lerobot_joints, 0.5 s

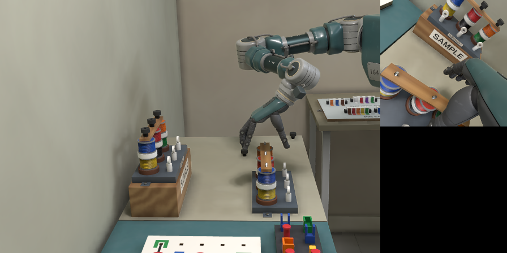R joints 83 25 -92 112 49 -104 115, 509 -15 148, 0 1 -100, 86 -51 -1, 96, tips 16 -12 123, 21 104 125, 4 105 126, -12 106 122, -28 99 105. Torso joints 700. Base. Camera 1220 1091 620, -38 -87 -30, -91 42 -6
{"j1.pos": 83.2, "j2.pos": 25.4, "j3.pos": -92.5, "j4.pos": 112.3, "j5.pos": 49.1, "j6.pos": -103.6, "j7.pos": 114.8, "grip.pos": 100, "thumb_x.pos": 15.5, "thumb_y.pos": -11.8, "thumb_z.pos": 123.2, "index_x.pos": 20.9, "index_y.pos": 103.7, "index_z.pos": 124.9, "middle_x.pos": 3.9, "middle_y.pos": 105.4, "middle_z.pos": 125.7, "ring_x.pos": -12.4, "ring_y.pos": 105.9, "ring_z.pos": 121.7, "little_x.pos": -27.9, "little_y.pos": 98.8, "little_z.pos": 104.9, "t1.pos": 699.9, "forward.pos": 0.0, "left.pos": 0.0, "turn_left.pos": 0.0}

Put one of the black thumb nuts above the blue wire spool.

{"j1.pos": 86.0, "j2.pos": 38.3, "j3.pos": -93.4, "j4.pos": 123.4, "j5.pos": 48.4, "j6.pos": -97.0, "j7.pos": 106.0, "grip.pos": 61, "thumb_x.pos": 14.9, "thumb_y.pos": 10.5, "thumb_z.pos": 124.5, "index_x.pos": 20.8, "index_y.pos": 79.8, "index_z.pos": 125.2, "middle_x.pos": 4.0, "middle_y.pos": 82.5, "middle_z.pos": 124.9, "ring_x.pos": -12.4, "ring_y.pos": 82.6, "ring_z.pos": 121.7, "little_x.pos": -27.9, "little_y.pos": 78.1, "little_z.pos": 109.5, "t1.pos": 699.2, "forward.pos": 0.0, "left.pos": -0.2, "turn_left.pos": 0.0}
